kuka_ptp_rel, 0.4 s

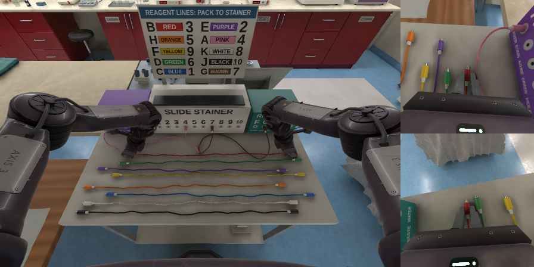R joints 81 25 -122 50 -77 -12 37, 557 -415 16, -7 -57 -82, -99 11 1, 12. L joints 86 18 -129 61 -76 -11 45, 556 331 16, 3 57 -82, 100 -6 0, 12. Torso joints 817. Base. Head 0 50. Camera 135 -1 663, 64 0 -77, 0 -100 0

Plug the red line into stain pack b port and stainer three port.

R: PTP_REL {A1 6.22, A2 3.70, A3 1.63, A4 12.36, A5 -2.71, A6 -3.06, A7 1.01}
R: GRIP(0.0)
L: PTP_REL {A1 6.51, A2 3.41, A3 -2.11, A4 10.87, A5 1.26, A6 -2.21, A7 -2.56}
L: GRIP(0.0)
SET_torso({t1 1.1})
